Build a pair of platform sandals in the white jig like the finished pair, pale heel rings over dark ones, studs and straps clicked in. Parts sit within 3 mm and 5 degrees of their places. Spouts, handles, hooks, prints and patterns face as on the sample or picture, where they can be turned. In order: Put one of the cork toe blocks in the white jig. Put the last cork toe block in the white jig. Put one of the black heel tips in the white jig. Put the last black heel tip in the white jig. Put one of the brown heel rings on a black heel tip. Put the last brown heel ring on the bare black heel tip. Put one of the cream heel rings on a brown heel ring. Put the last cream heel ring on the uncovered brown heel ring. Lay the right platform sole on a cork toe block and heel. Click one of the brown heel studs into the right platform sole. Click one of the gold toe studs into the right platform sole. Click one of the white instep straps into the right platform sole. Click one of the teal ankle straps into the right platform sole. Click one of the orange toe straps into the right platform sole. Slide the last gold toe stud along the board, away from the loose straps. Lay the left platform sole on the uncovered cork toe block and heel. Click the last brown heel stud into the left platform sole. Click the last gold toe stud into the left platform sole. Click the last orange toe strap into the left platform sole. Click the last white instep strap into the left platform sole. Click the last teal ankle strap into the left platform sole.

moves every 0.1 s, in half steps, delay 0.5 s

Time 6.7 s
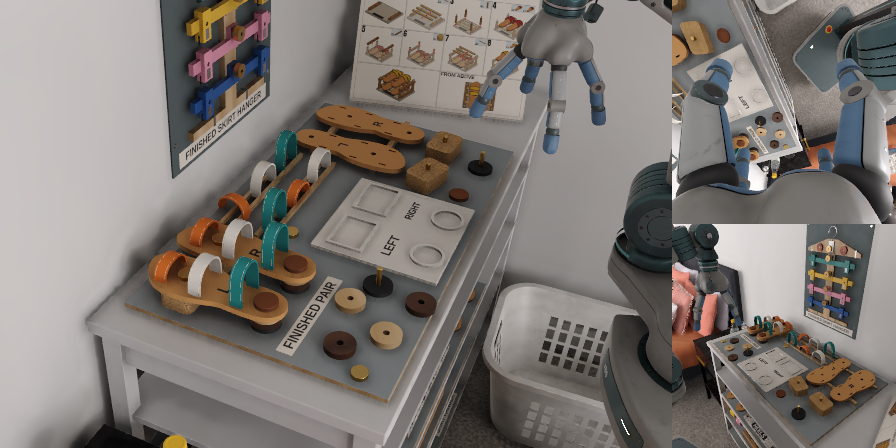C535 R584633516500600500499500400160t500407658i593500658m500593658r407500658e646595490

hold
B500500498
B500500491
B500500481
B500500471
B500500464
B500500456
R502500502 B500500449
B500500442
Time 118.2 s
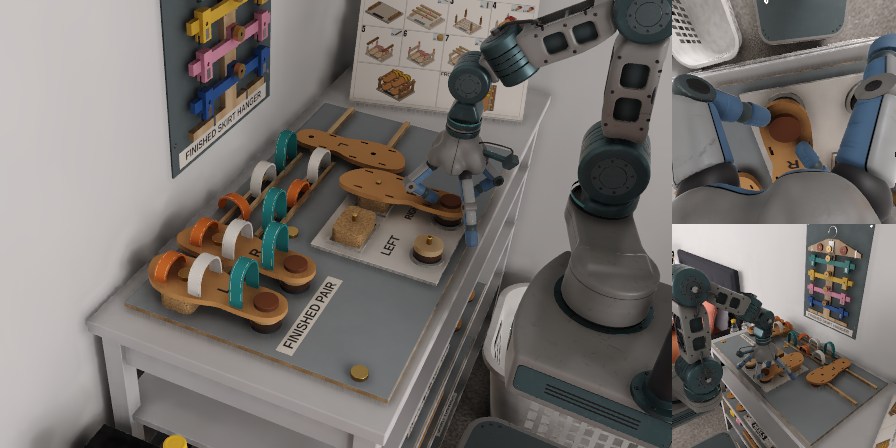C535 R564701549500600500402500480047t500467628i622500639m500533627r378500639e620594531

R449444491500494500500t500501499m500498499
R419462485500488502500t500500501m500500501
R399486480498482502500t500501500m500500501
R386500477498478502500
R384504477500476504500m500499500
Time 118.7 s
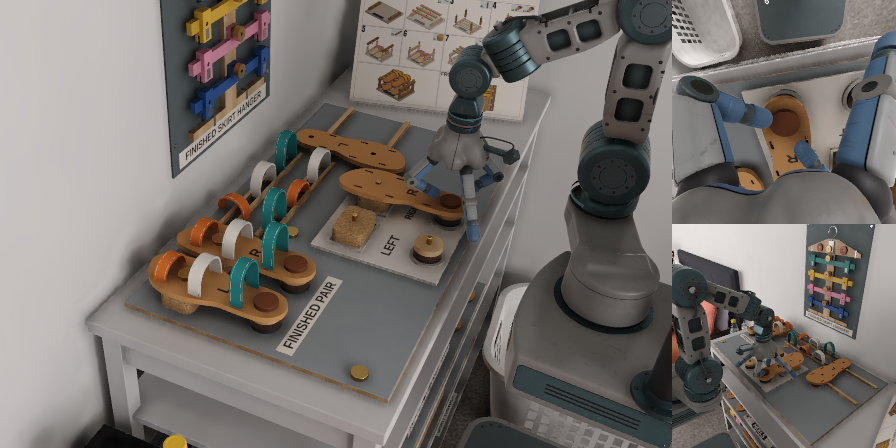C535 R564697549500600500402500480040t500471628i624500638m500530627r376500638e622594530

R386504477500474504500
R389504479500474504500
R387506479498474506500
R389508479498476506500
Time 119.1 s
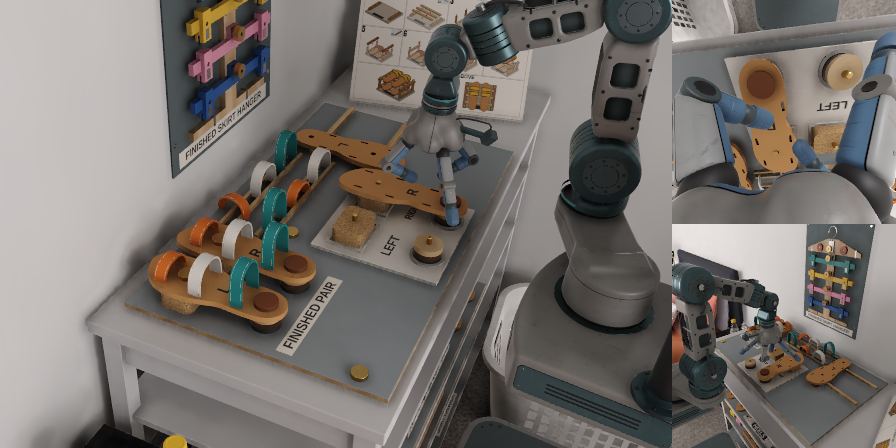C535 R548689546499600499404499471037t500472628i624500638m500528628r376500638e613594531

R389516479500478506500e408534498
R393526478500480504500e410540497
R413544481500484504500
R437560488500490504500
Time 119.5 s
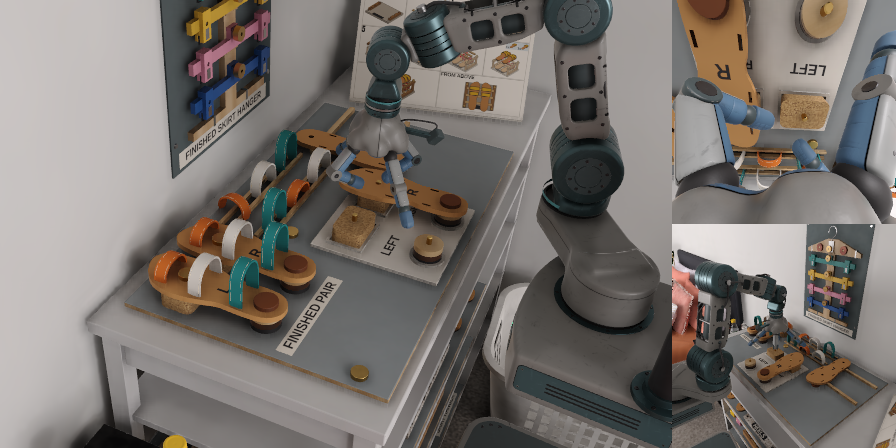C535 R524690542498600498411497454036t500472627i624500638m500527628r376500638e591597532

R468556494
R490542499
R500522502500500502500
R502508502
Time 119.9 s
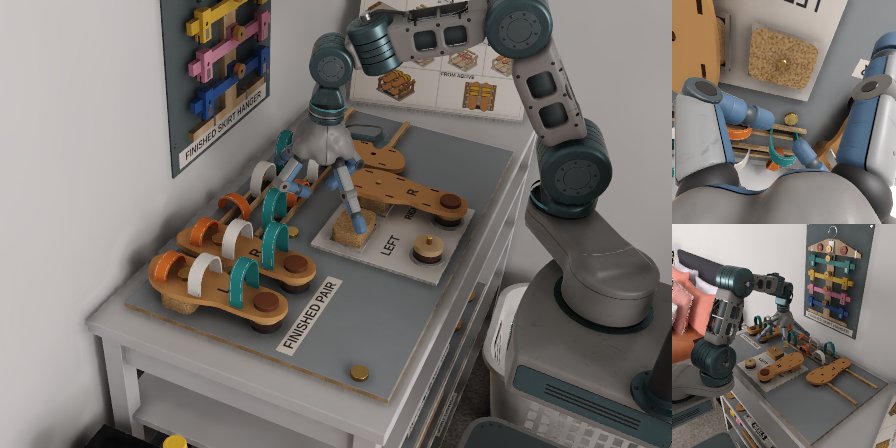C535 R500693537496600497420495440036t500472627i624500638m500527628r376500638e571604532

hold
hold
hold
hold
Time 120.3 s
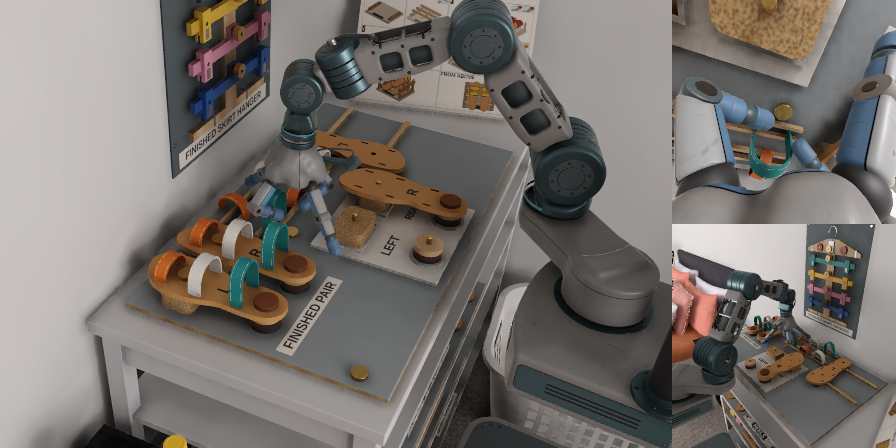C535 R492705535495600497423494436036t500472627i624500638m500527628r376500638e560610532

R500500500
hold
hold
R500512500
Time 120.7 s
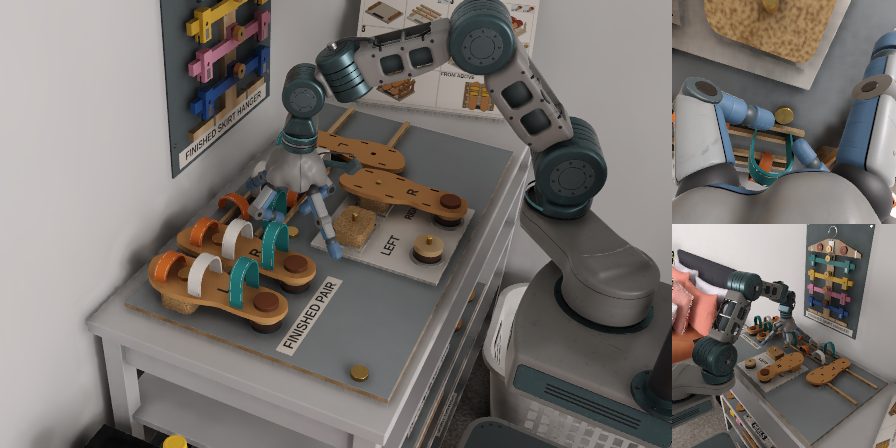C535 R492705535494600497423494436036t500472627i624500638m500527628r376500638e561610532

R500526498
R500530498
R502524498
R500518500
R500516500
R500516500i501500499
R500520500i501500499
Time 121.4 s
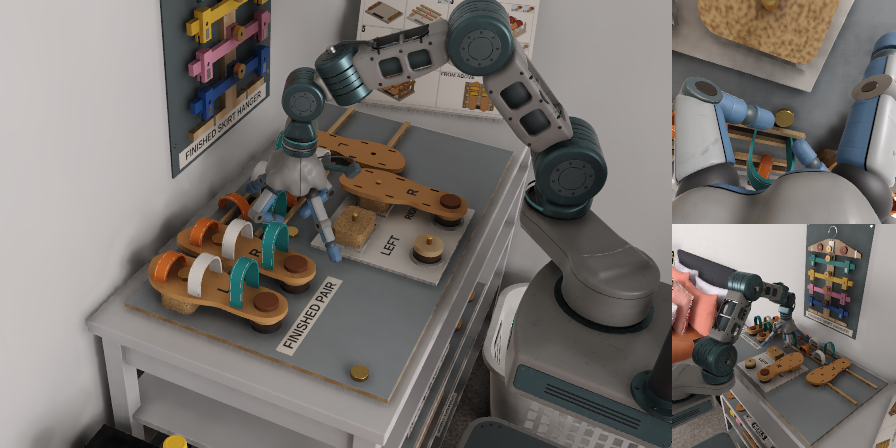C535 R492708535494600497423494436036t500472627i624500638m500527628r376500638e560611532

Ri501500499r500500499
hold
Ri499500501
Ri498500502r498500498
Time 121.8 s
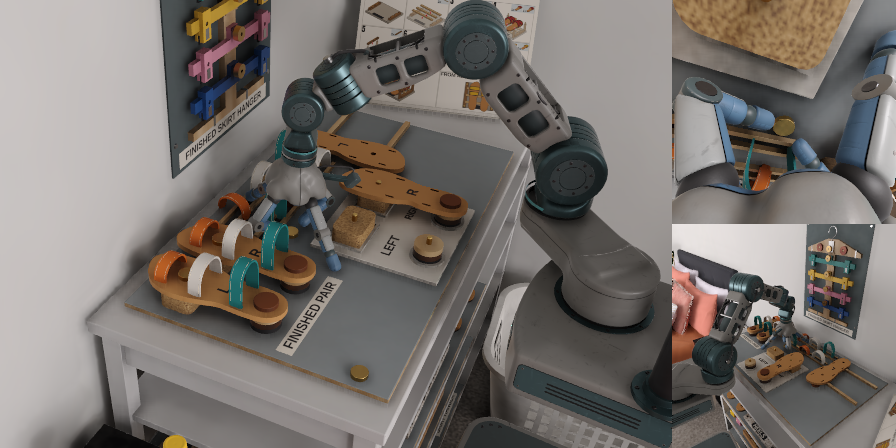C535 R492712535494600497423494436036t500472627i624500638m500527628r376500638e558612532

Rt500505500i496500503m500495500r500500499
Ri497500503r500500499
Rt500505500m500495500r501500500
Rt500505500m500495500r501500501
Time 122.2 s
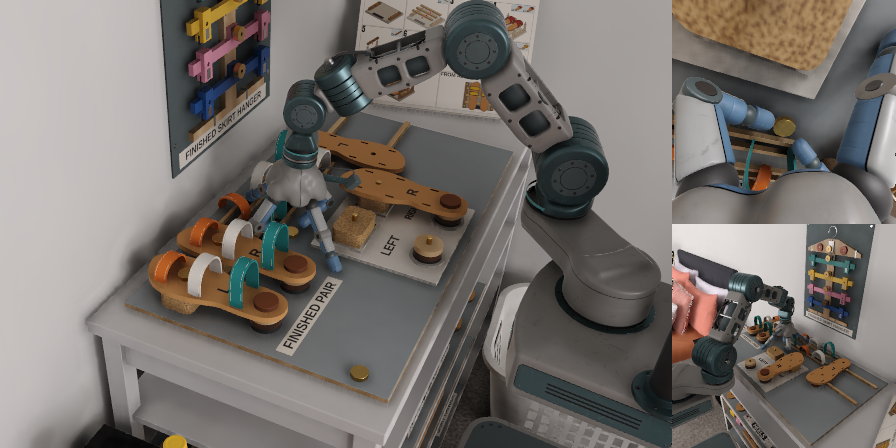C535 R491712535493600498423493437036t500472627i627500635m500527628r376500638e559612532

Rt500505500m500495500
Rt500505500m500495500
Rt500505500m500495500
Rt500505500m500495500
Rt500505500m500495500
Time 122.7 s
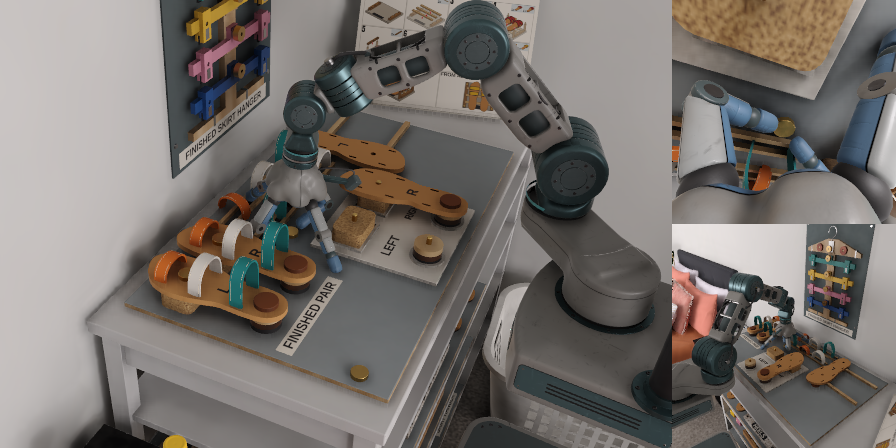C535 R492712535493600498423493437025t500478627i628500635m500522628r376500637e559612532

Rt500505500m500495500
Rt500505500m500495500
Rt500505500m500495500
Rt500504500m500495500
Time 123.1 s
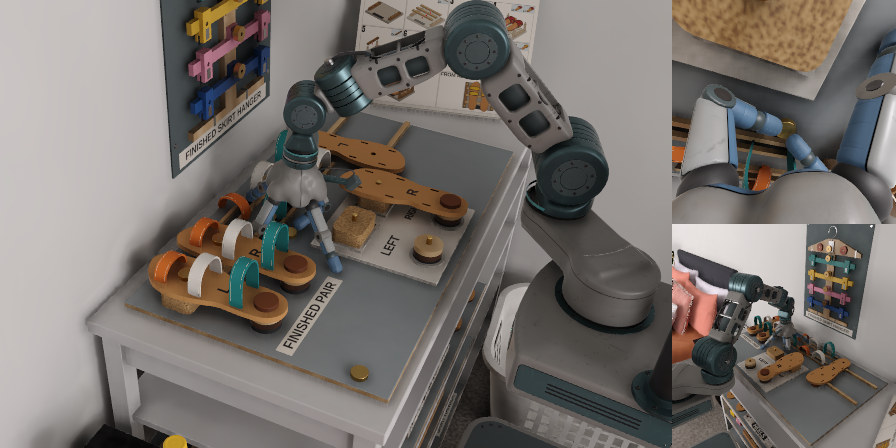C535 R492713535493600497423493437012t500485628i627500635m500516628r375500637e559612532

Rt500501499m500499499
Rt500501498i494500506m500498497r503500503
Rt500503498i493500507m500496497r505500505
Rr507500506
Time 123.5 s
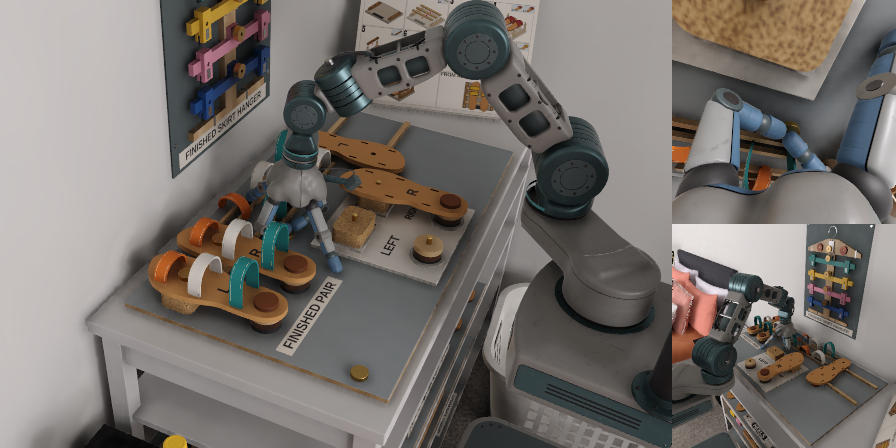C535 R492712535493600497423493437000t500492628i627500635m500510628r375500637e559612532

Ri493500507
Rt500502498
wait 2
Rt500500499i494500506m500499498r505500504
Rt500491500i495500505m500508499r502500502
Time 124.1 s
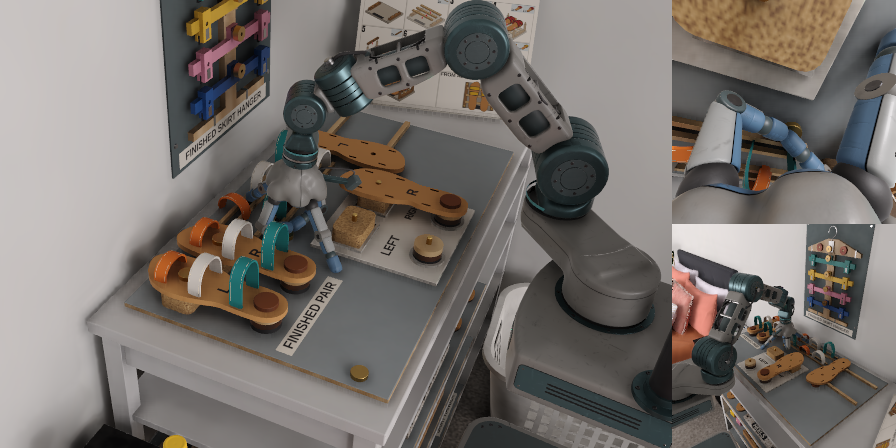C535 R492712535493600497423493437000t500493628i627500635m500508627r376500638e559612532

Rt500483501i497500503m500516500r499500500
Rt500482500m500518500r499500499
Rt500488500m500513501r501500501
hold
Ri496500504r501500501
hold
Ri495500504
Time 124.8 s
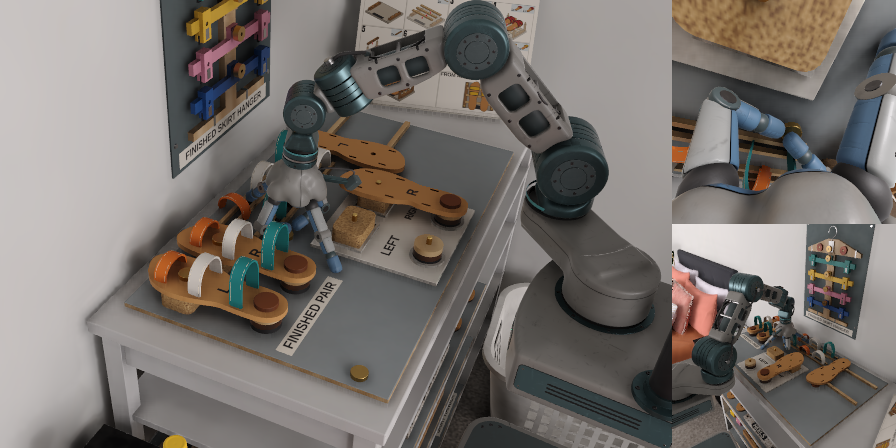C535 R492712535493600497423493437011t500484628i627500635m500515627r375500637e558612532

Ri495500505
Rr501500501
Ri494500506
Rr501500501
R500506500i493500506
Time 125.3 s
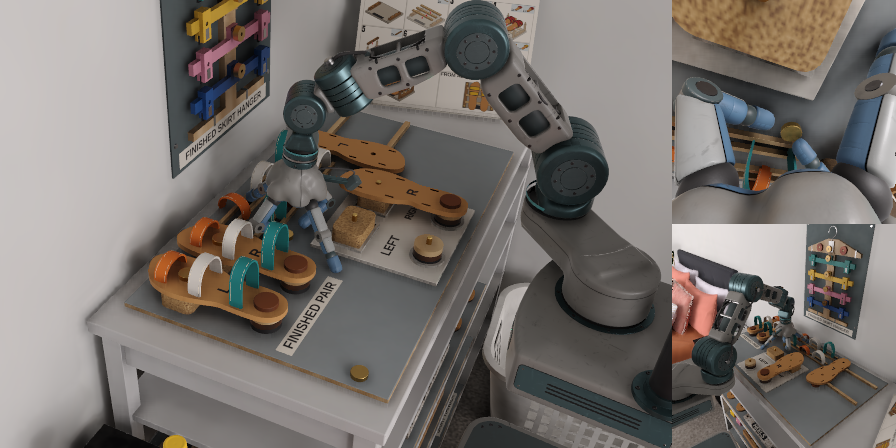C535 R492712535493600497423493437036t500473628i627500635m500528628r375500638e559612532

R500488500i492500506
R500456500i493500506r500500499
R500418500
R505400484i503500498r500500499
R515404455502504498500r501500500
R525424424502506498500i504500497r501500500
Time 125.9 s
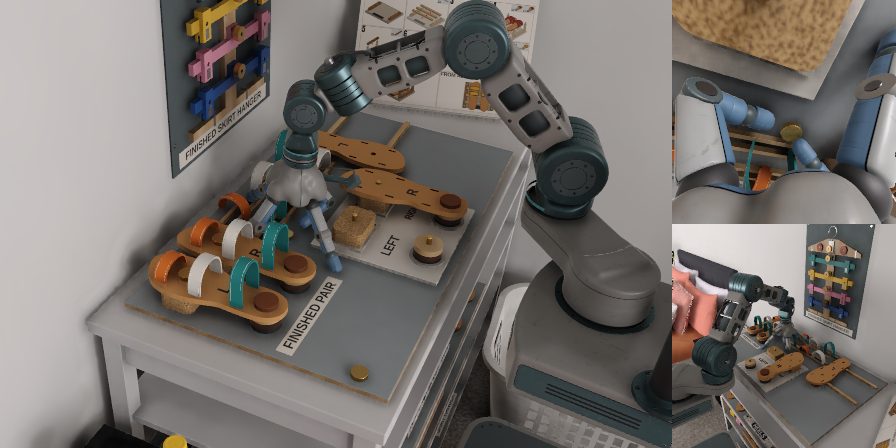C535 R492712535494600497423493437036t500472628i625500637m500528628r376500638e559612532

R534448404500508498500
R538470392500510496500r501500501
R539482385500512496500r501500502
R539490383500514496500
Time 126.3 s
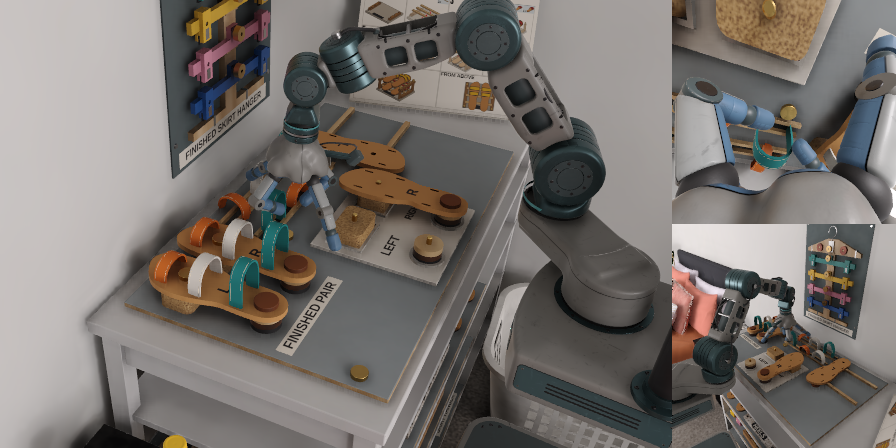C535 R492698534494600497423493436036t500472628i620500641m500528628r376500638e563607531

R539496385500514496500r499500499e510496465
R539502385500514496500e506500466
R539504387500514496500
R539508387500512496500
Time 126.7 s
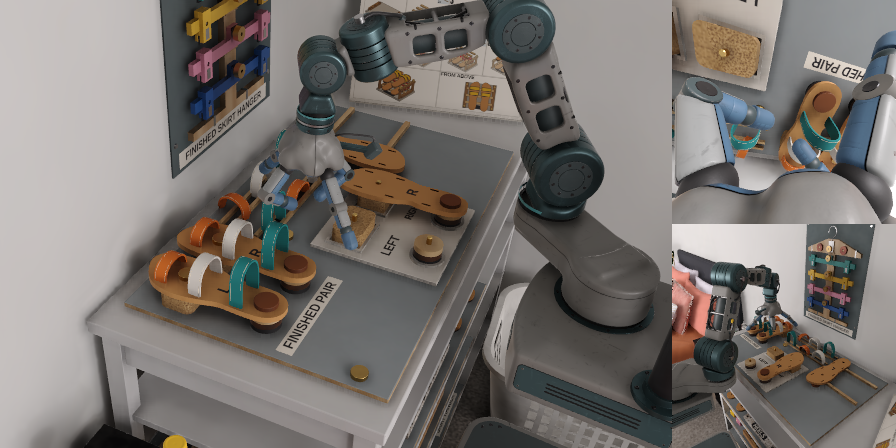C535 R499685515495600498419495441036t500472628i624500638m500528628r377500638e571601523

R539512387500512496500
R537522388500512498500
R538534392500510498500
R533552408500508498500
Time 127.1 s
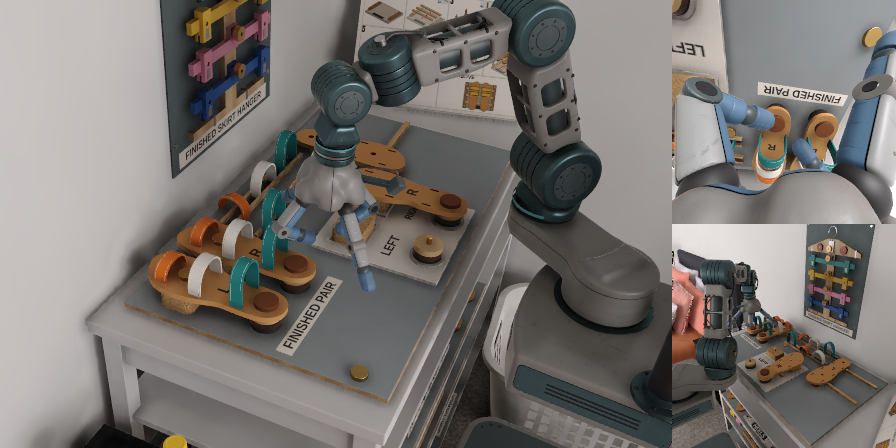C535 R507684491497600499413497450036t500472628i624500638m500528628r377500639e574599515

R522572437
R512576465498502498500
R505560488
R500536500
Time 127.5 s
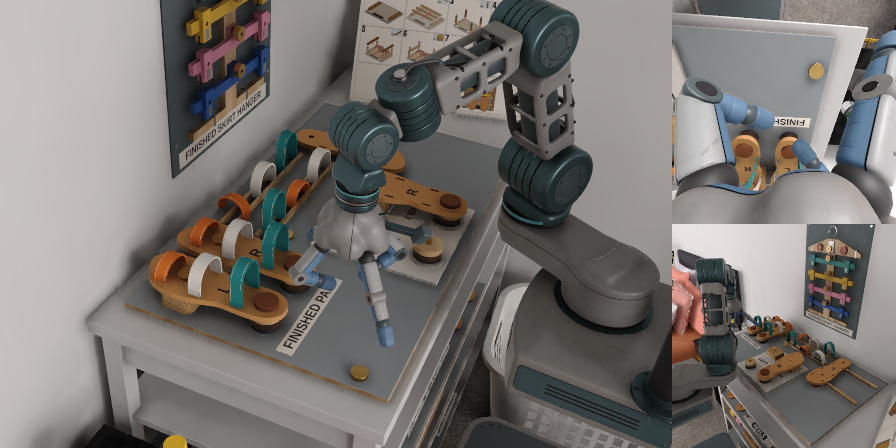C535 R515687466499600500409499459036t500472628i624500638m500528628r376500638e572599506

R498514502
hold
hold
R500500500
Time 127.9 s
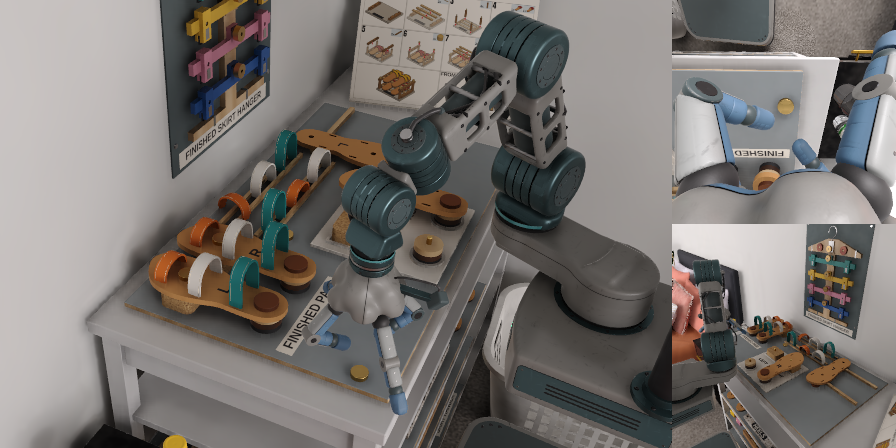C535 R521700452500600501407500463036t500472628i624500638m500528628r376500638e567602496

hold
hold
hold
R500514500
R500526500
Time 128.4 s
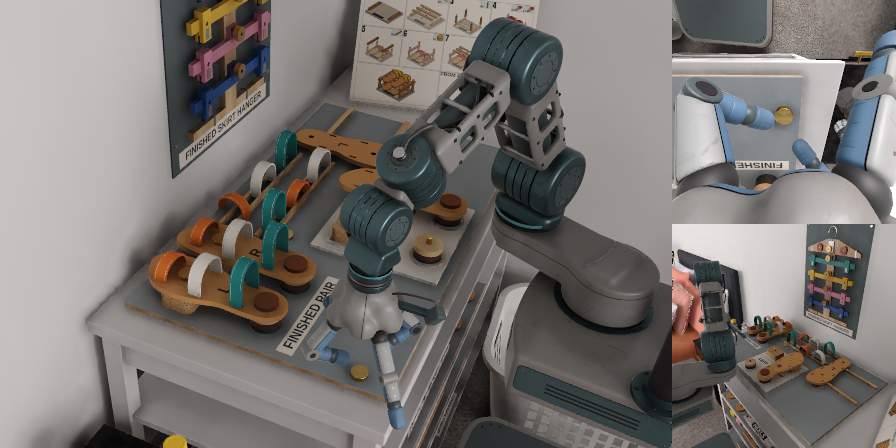C535 R521705451500600500407500463036t500472628i624500638m500528628r376500638e565603494

R500530502
R500524502500500502500
R500520500
R500516500
R500516500
R500514500
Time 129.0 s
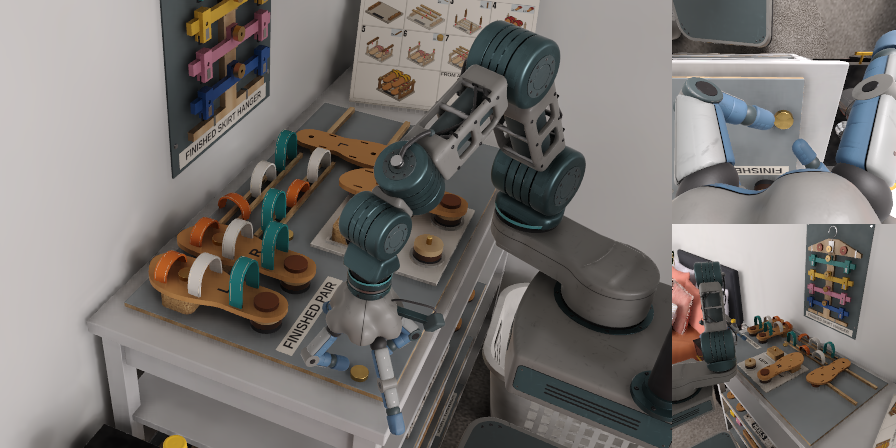C535 R521709451500600500407500463036t500472628i624500638m500528628r376500638e565604493

hold
R500508502498500498500
hold
Rr503500503
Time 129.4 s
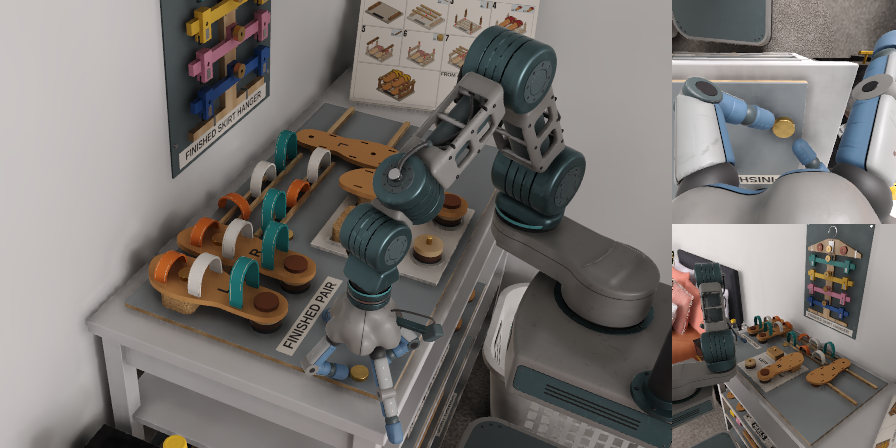C535 R521713451499600500407500463036t500472628i624500638m500528628r375500637e563605492

Rt500505500m500495500
hold
Rt500505500m500495500r502500502
Rt500505500m500495500
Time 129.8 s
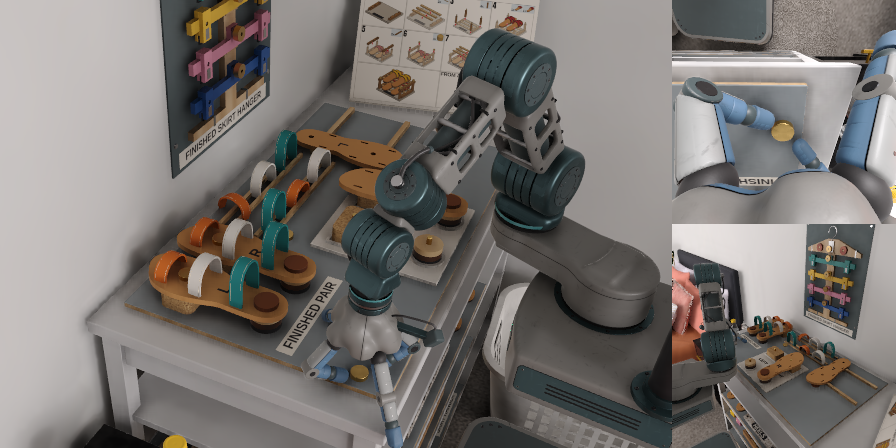C535 R521714451499600502407500463036t500472628i624500638m500528628r374500636e563606491

Rt500505500m500495500
Rt500505500m500495500
Rt500500499m500499498r503500503
Rt500501497i497500503m500497496r505500505
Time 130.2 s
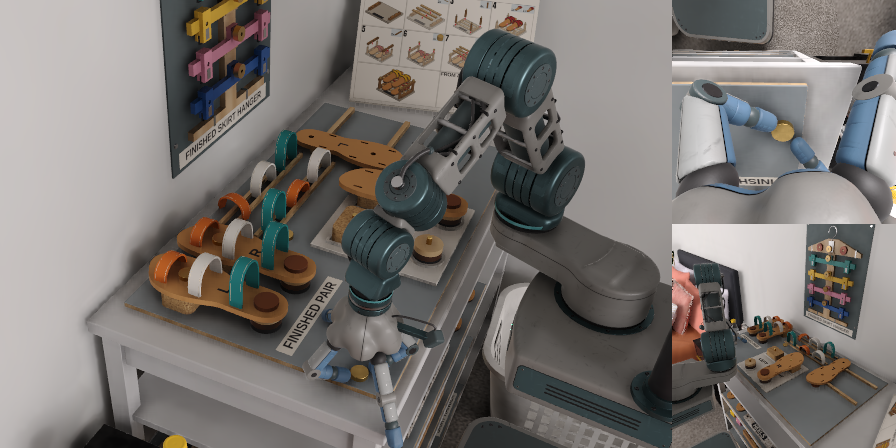C535 R521714451499600502407500463027t500477628i624500638m500523628r374500636e563606490

Ri493500506r507500507
Rt500502499i493500506m500496498
Ri493500506m500498499r507500507
Ri493500505m500498500r507500507
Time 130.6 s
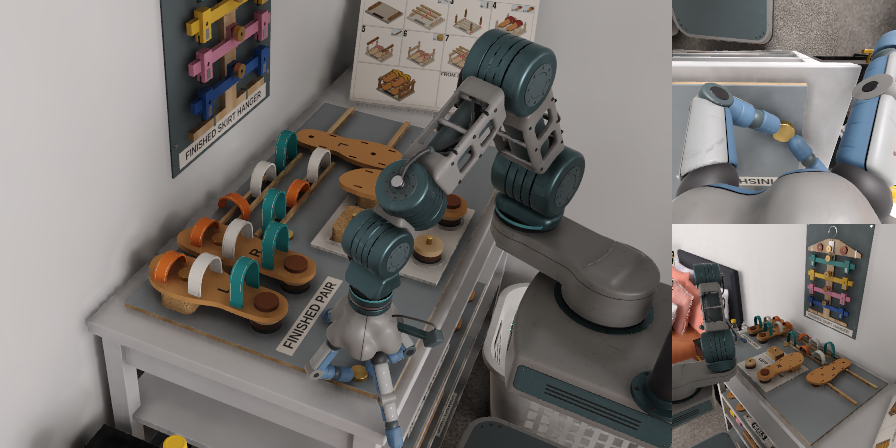C535 R521714451499600502407500463020t500481628i624500638m500520629r374500636e563606491

Ri493500505
R500506502
R500500502i493500505
R500492502
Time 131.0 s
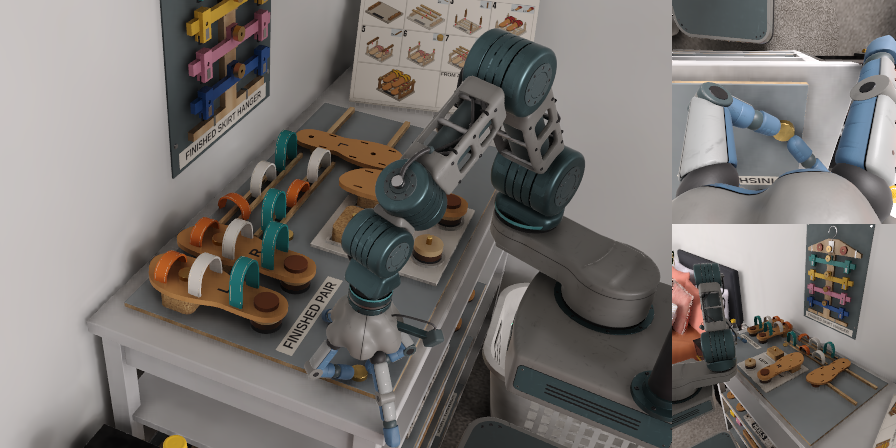C535 R520714451498600503407500463018t500481626i618500643m500519626r375500637e563606491

R500488500t500502499r507500507
R500482500i496500502r508500506
R500474504m500497498r508500506
R501462514i498500501r507500505e516492525
R502452540i495500503r507500505e528484540
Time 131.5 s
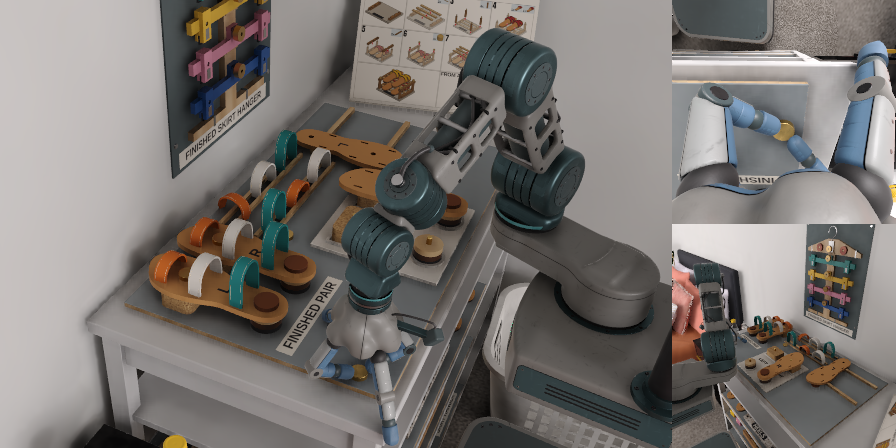C535 R521713451499600502407500463018t500482627i613500647m500519627r376500638e563606491

R506446568i494500503r507500505e539480556
R509454590i496500502r507500504
R512468605
R511478612
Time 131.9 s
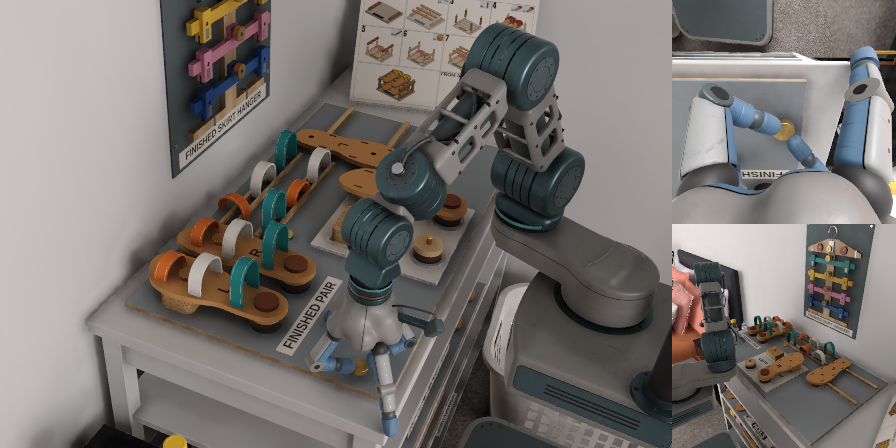C535 R521709452499600501407500463018t500482627i608500650m500519627r385500645e565604493

R511482616r503500502
R511484616
R511484614
R511484614
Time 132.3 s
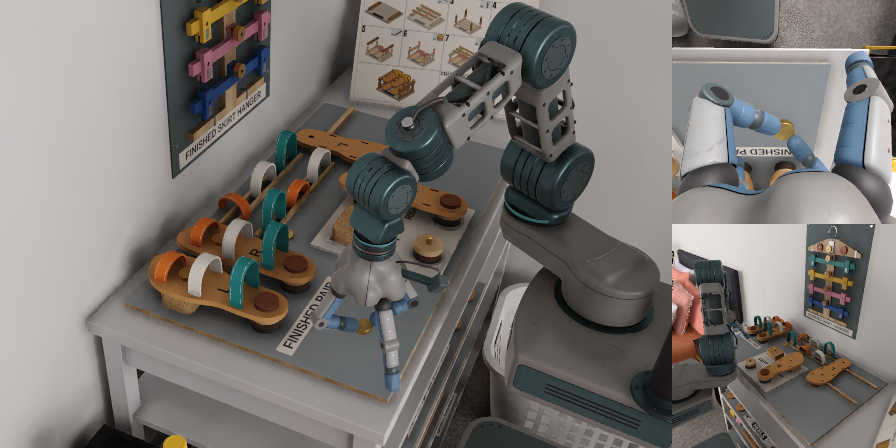C535 R522699465499600500407499463018t500482627i602500653m500519627r393500651e572600504

R511484614
R511484614
R511484614
R511484614
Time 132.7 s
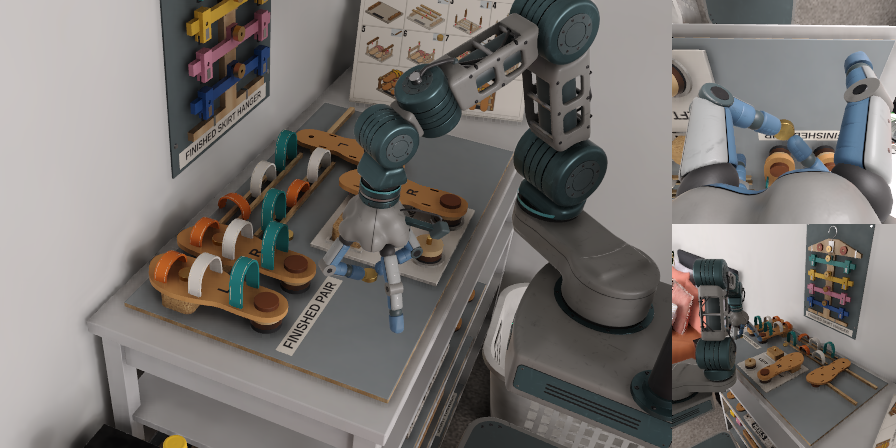C535 R524695489499600500407499463018t500482627i602500653m500519627r397500653e583597517

R511484614
R513486615
R511490616
R511500614
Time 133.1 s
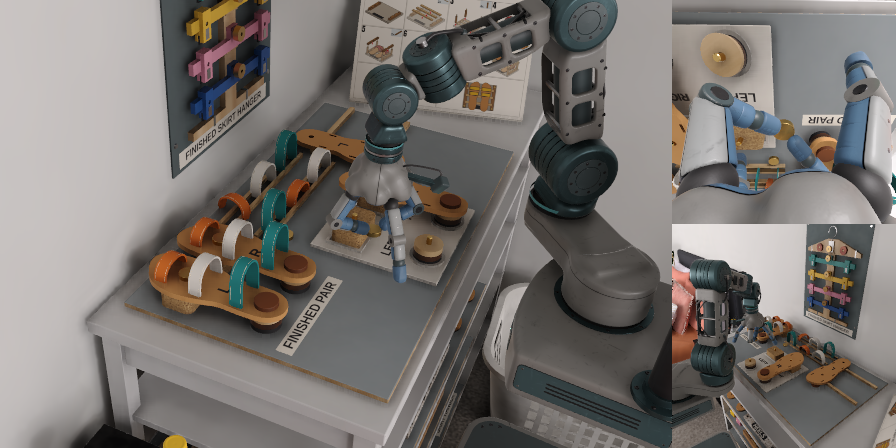C535 R527691516500600500407500463018t500482627i602500653m500519627r397500654e593596527

R510512608
R507534582
R503550552e483518525
R501548524
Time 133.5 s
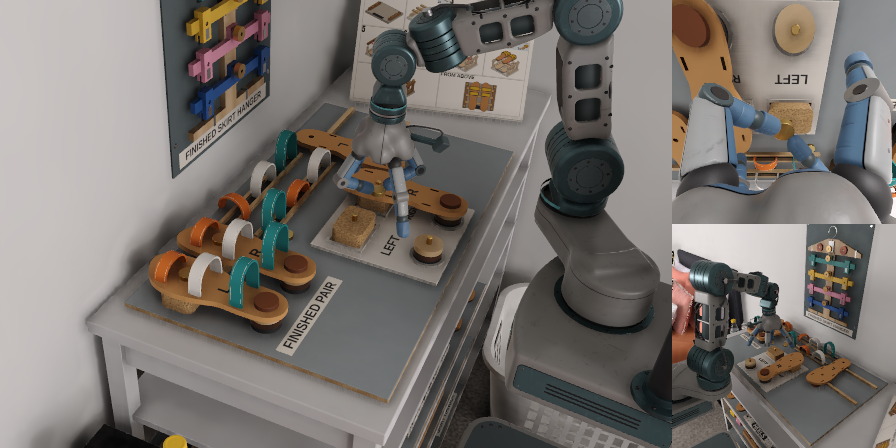C535 R529688538500600500407500463018t500482627i602500653m500519627r397500654e596596531

R502534508
R500518498
hold
hold
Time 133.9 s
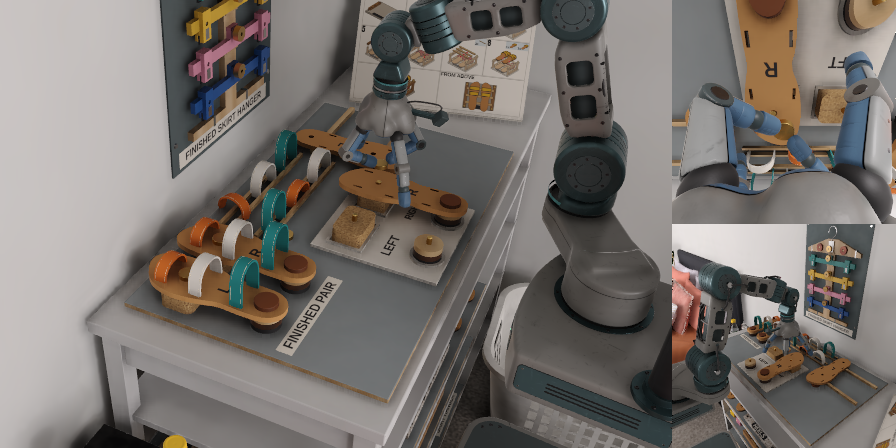C535 R532691560500600499407500463018t500482627i602500653m500519627r397500654e594598537

hold
R500500500
hold
hold
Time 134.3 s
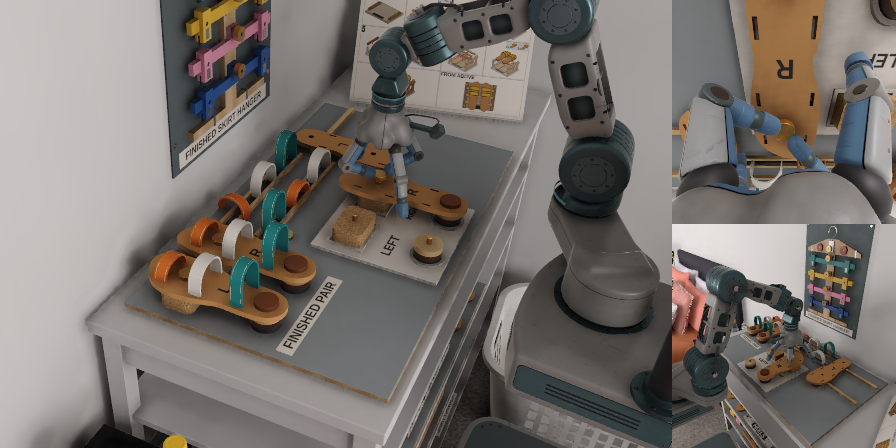C535 R532698563500600500407500463018t500482627i602500653m500519627r397500654e592600540

R500504498
R498510498
R498514498
R500512500
R500506500
hold
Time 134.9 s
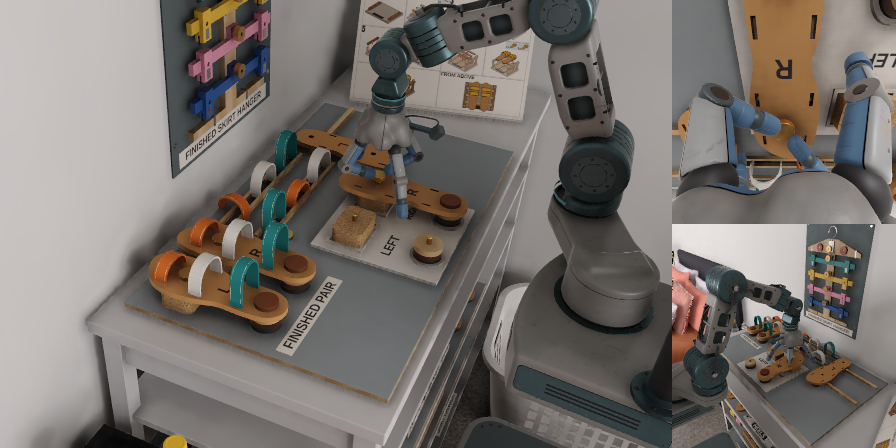C535 R532699563500600500407500463018t500482627i602500653m500519627r397500654e592600540

hold
R502496500
R502486500
R500486500
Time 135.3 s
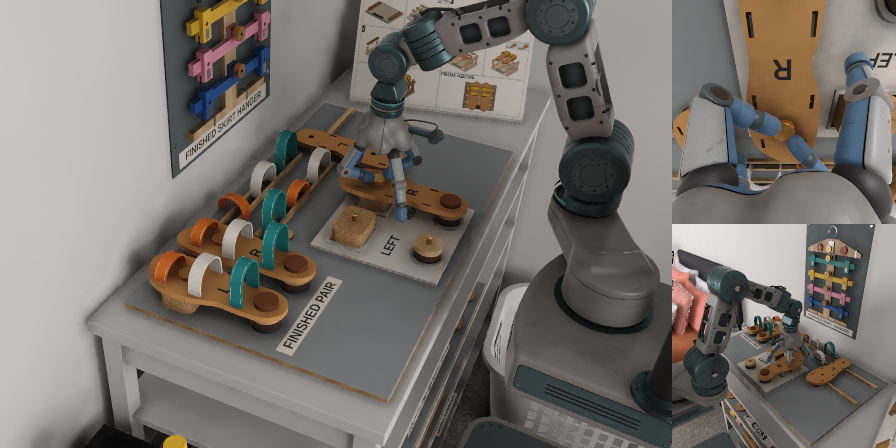C535 R531700563500600500407500463018t500482626i602500653m500519627r397500654e591600540

hold
hold
hold
hold
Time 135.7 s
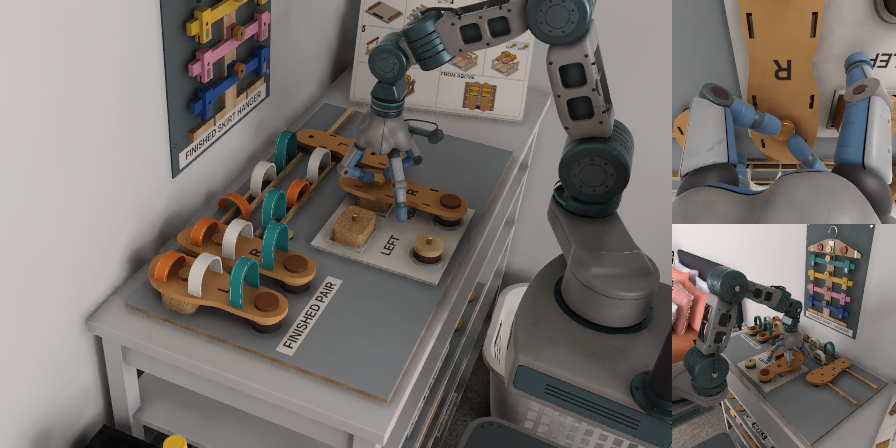C535 R532700562500600500407500463018t500482627i602500653m500519627r397500654e591600540

hold
hold
R502504498
R502510498
R500512500
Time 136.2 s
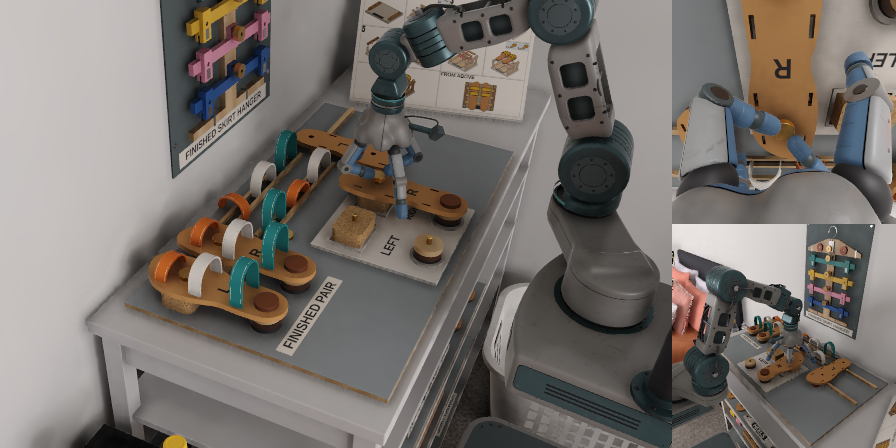C535 R531699562500600500407500463018t500482627i602500653m500519627r397500654e591600540

R500512500
R500506500
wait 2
R500510500t500503498m500495497
R500518500t500504497i498500501m500494496r501500500
